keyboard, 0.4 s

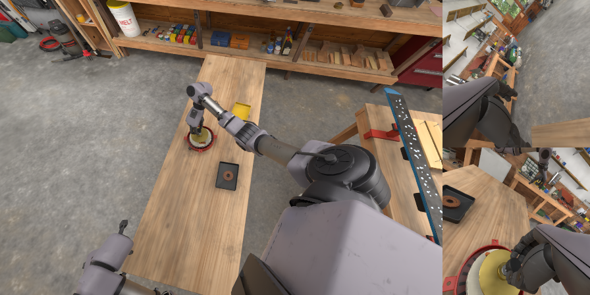R -126 716 435, 0 100 0, -52 0 -85, 21, tips 15 30 124, 22 66 125, 5 65 125, -12 43 55, -28 40 51. L -405 672 -144, -4 97 -23, 97 9 21, 96, tips 15 12 123, 26 -105 124, 5 -106 125, -16 -106 122, -40 -102 103. Base. Camera 831, 0 91 41, 100 0 0

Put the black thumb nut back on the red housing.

R> f3 x15
